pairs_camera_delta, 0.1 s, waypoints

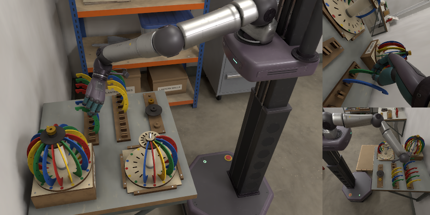R -283 18 1236, -49 75 46, 22 61 -76, 0, tips 15 38 124, 24 53 125, 6 53 125, -10 38 60, -21 40 54. Base. Camera 991, 1 -74 -67

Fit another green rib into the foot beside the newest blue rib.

position x=+0 y=+0 z=+0 rotation rx=+0.4 ry=-0.8 rz=+0.1 thumb thumb_x=+1 thumb_y=+11 thumb_z=-4 index index_x=-2 index_y=-5 index_z=-2 middle middle_x=+0 middle_y=-4 middle_z=-2 ring ring_x=+0 ring_y=+0 ring_z=-1 little little_x=+1 little_y=+0 little_z=+0 | base forward=+0 left=+0 turn_left=+0.0
